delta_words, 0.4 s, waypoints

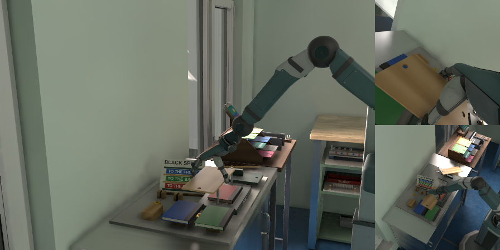R 72 518 1378, -3 100 -1, -91 -2 41, 96, tips 15 -19 119, 21 112 121, 4 111 123. Base. Camera 667, 0 22 97, 100 2 0

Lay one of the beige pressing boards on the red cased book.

R right 0 tipaway 0t500515504i499485505m500493501 B392498515
